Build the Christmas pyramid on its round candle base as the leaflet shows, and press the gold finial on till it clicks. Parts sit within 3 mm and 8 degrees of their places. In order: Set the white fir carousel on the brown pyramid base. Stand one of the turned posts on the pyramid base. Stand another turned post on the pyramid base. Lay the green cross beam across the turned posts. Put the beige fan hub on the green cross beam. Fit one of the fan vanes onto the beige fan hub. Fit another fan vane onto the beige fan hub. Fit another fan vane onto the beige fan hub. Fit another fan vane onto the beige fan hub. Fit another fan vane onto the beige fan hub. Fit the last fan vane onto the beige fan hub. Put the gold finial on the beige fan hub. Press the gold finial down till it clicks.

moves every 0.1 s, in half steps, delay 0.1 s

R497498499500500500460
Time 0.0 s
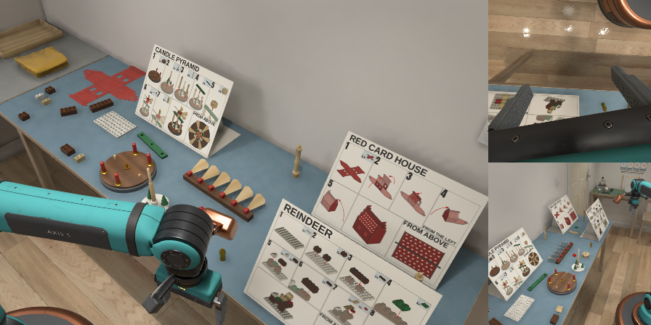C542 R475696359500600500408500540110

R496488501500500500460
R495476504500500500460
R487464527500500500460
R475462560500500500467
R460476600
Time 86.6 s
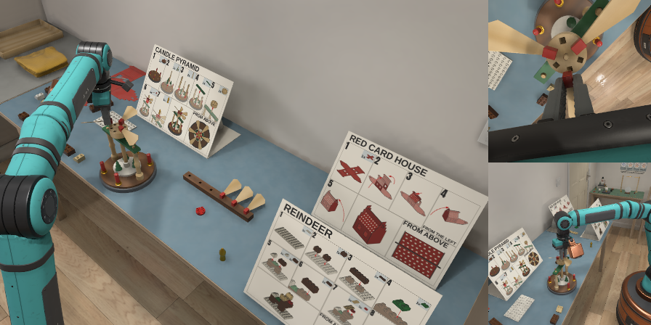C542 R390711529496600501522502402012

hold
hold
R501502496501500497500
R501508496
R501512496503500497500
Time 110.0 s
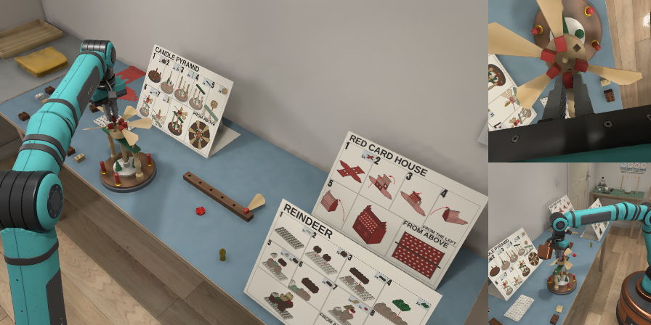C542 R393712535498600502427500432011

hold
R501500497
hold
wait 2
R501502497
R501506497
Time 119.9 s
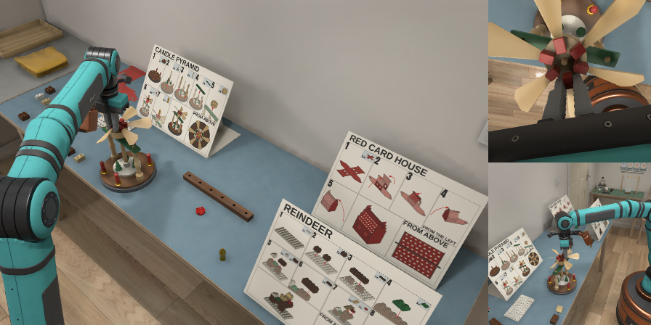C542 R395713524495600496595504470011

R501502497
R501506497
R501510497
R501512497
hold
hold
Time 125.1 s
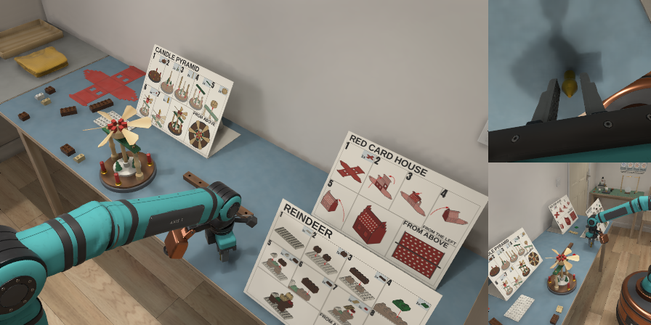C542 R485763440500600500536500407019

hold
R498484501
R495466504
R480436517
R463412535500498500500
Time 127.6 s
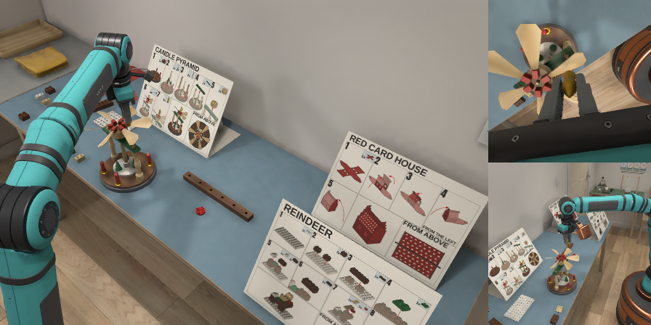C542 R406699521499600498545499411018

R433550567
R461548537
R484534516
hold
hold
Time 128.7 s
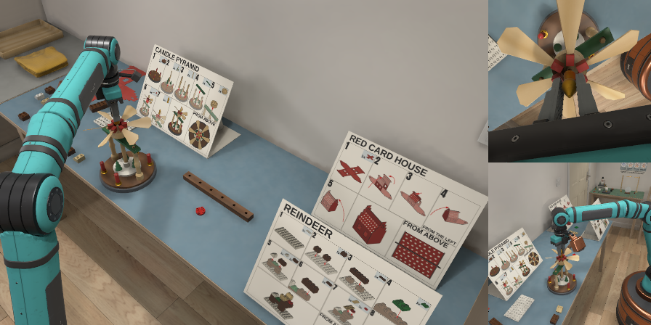C542 R397707530498600499546500411018

R501514497
R501516497
R501514496
R501510496
R501504497500500500510
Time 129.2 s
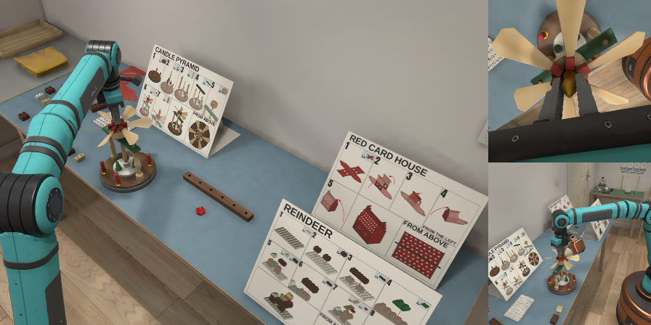C542 R397711530498600500546501411018

R501500497502500499508
hold
hold
R501492497500500500500
R501478497
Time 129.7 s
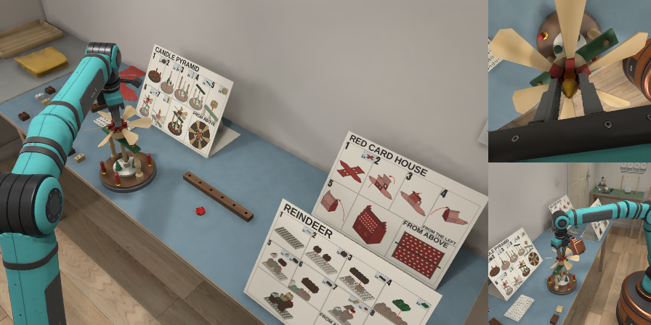C542 R397712530498600500546501411026

R501460497499500498500
R501448497
R501444496501500496500
R501456497
hold
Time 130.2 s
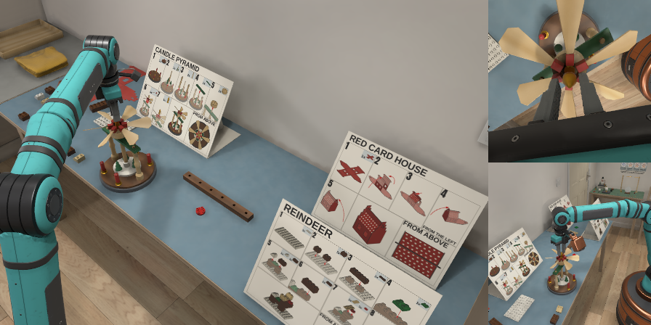C542 R397705530499600500546500411026

hold
hold
hold
R501498497500500500473
hold
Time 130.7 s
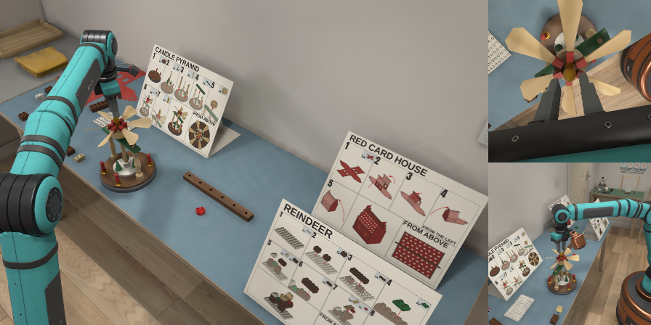C542 R397702530500600500546500411026

hold
hold
R501502496
R501508496
R501516497
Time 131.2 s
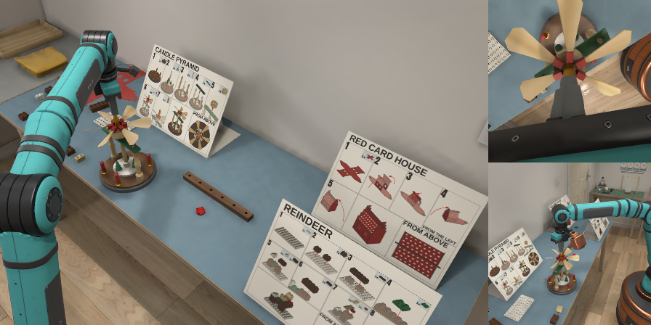C542 R397703530500600500546500411000

R499520498
R499520498
R500520500
R502516499
R502510499
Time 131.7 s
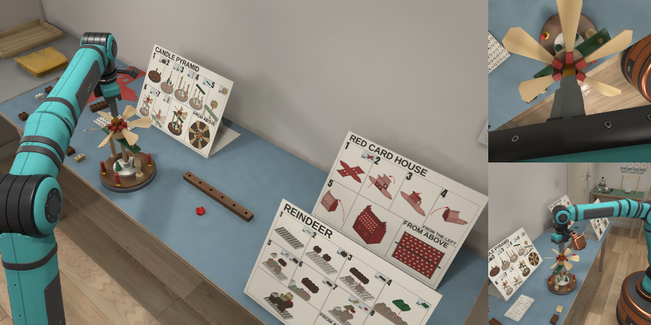C542 R397704530500600501546500411000

R502502499
R502496499
R501494497
hold
R501494496500500500530
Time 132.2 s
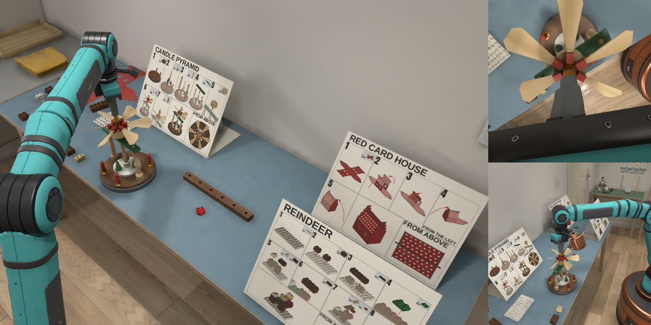C542 R397704530500600500546500411000

hold
hold
hold
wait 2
R501506497
R501522497
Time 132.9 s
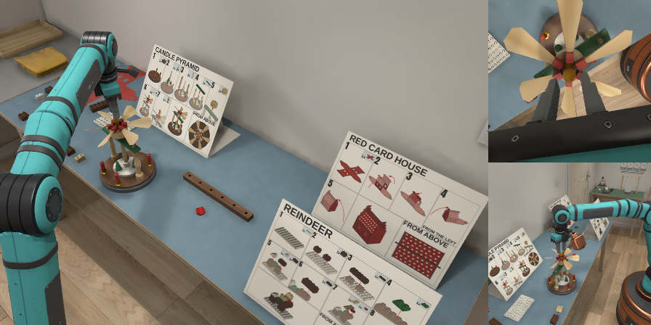C542 R397703530500600500546500411030

R501536497
R501546497
R501540497
R501526497
hold
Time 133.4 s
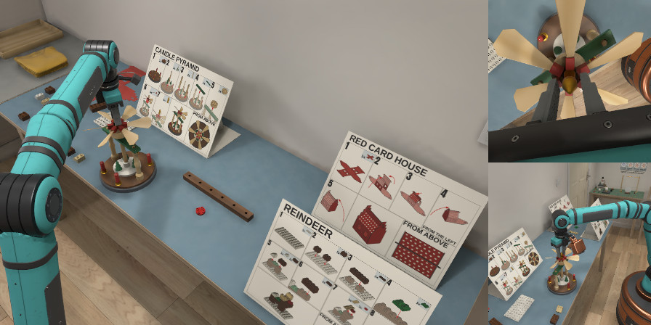C542 R397711530500600500546500411030

hold
hold
R501496497500500500470
hold
hold
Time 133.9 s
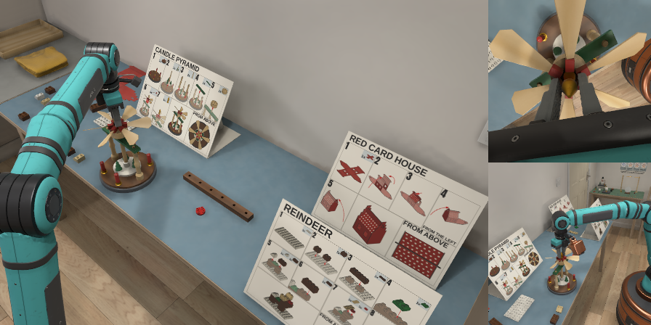C542 R397712530500600500546500411019

hold
hold
R499494496
R499490496
hold
R501492497
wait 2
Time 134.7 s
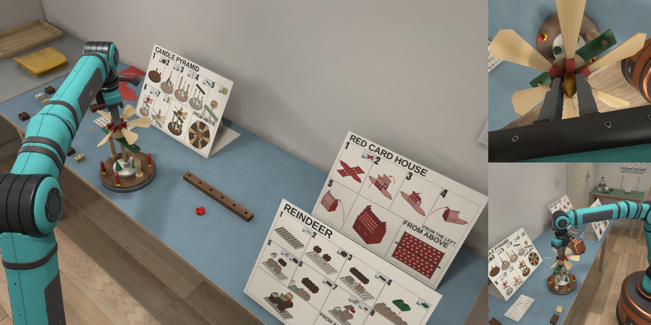C542 R397711530500600500546500411018

hold
R501500497500490500500
R502502499499482498500
R502504499
hold
R501498497500496500500
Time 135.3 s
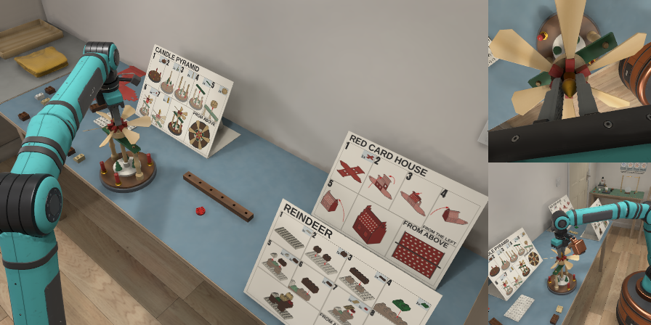C542 R397712530501600500552499414018

R501498497500498500519
hold
hold
R501496497
R501494497
R501484497
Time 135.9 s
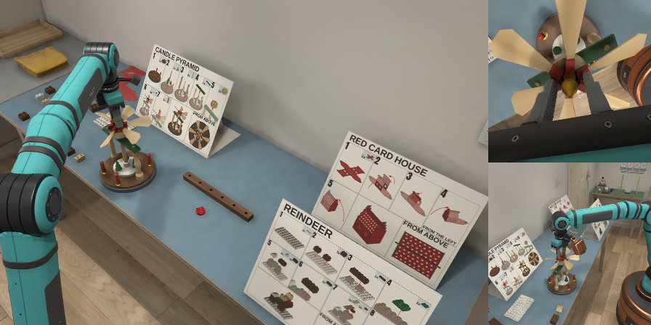C542 R397712530501600499553499415037

R501468497
R500438494
R502410487
R501400462
R501408437
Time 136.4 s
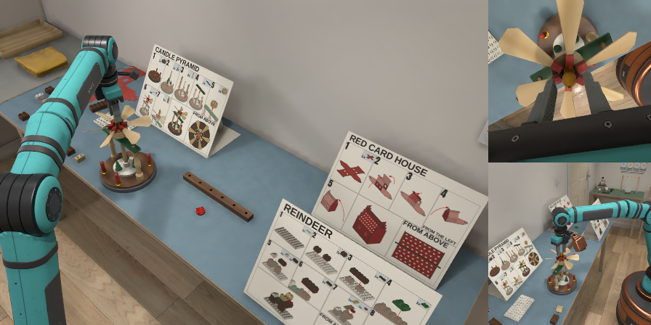C542 R397705530501600499553499415037

R499430429
R500452439
R499474463
hold
hold
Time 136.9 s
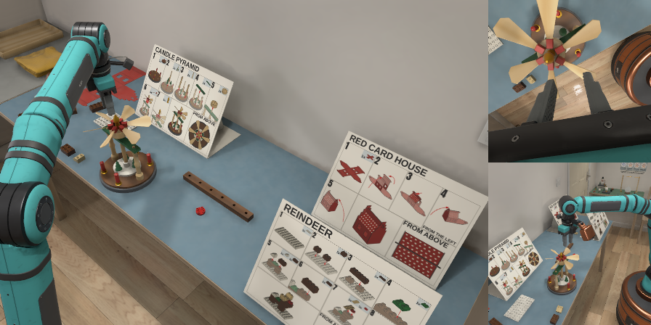C542 R397692519501600500553499415037

hold
hold
hold
hold
hold
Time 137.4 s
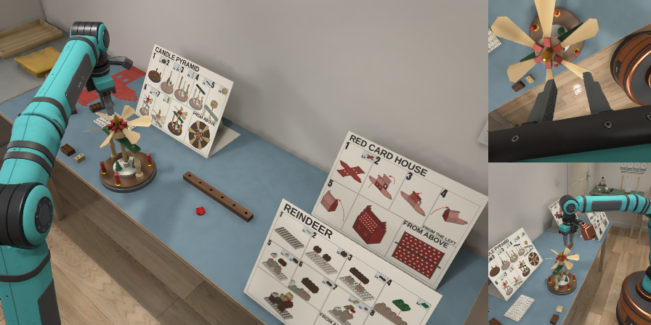C542 R397691519501600499553499415037

hold
hold
hold
hold
hold
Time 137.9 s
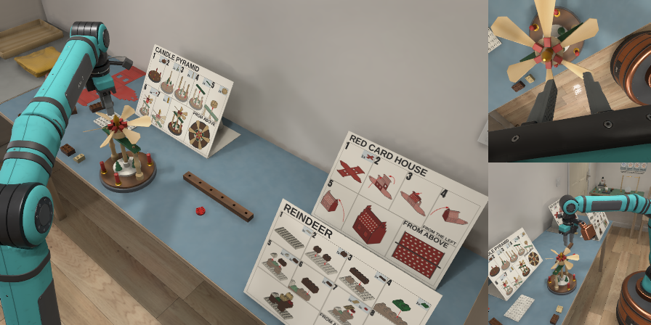C542 R397691519501600499553499415037

done
